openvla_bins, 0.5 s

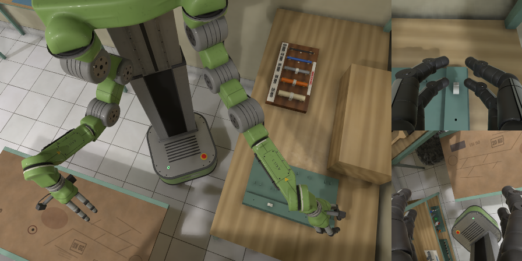R -440 276 961, 13 66 74, -82 -35 45, 126, tips 18 -74 147, 18 74 147, -18 74 147, -18 -74 147. L 492 331 927, 70 49 52, -34 87 -36, 22, tips 18 19 147, 18 -19 147, -18 -19 147, -18 20 146. Base. Camera 1094, -7 -41 -91

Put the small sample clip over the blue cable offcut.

128 128 128 128 128 128 255 128 128 128 128 128 128 128 128 128 128 128 128 130 137 149 128 129 127 44 128 128 128 128 128 128 128 128 128 128 128 128 128 128 128
